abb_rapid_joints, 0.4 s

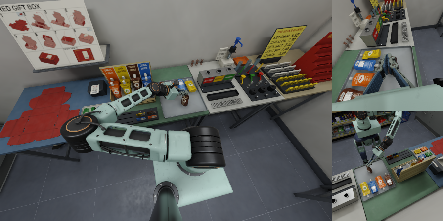R joints -77 86 -69 126 -134 -26 65, 444 -111 151, 22 -81 -55, -96 -27 0, 2. Torso joints 438. Base. Camera -15 122 757, 49 -10 -87, -20 -98 0
MoveAbsJ [-76.8,85.9,-68.9,125.6,-134.4,-26.1,64.9], vmax, fine, tool0;
g_MoveTo 1.8;
Set_torso [437.6];
Set_base [0.0,0.0,0.0];

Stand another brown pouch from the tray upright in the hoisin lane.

MoveAbsJ [-72.2,92.3,-74.3,114.1,-137.9,-45.7,75.5], vmax, fine, tool0;
g_MoveTo 1.2;
Set_base [0.0,0.1,0.0];
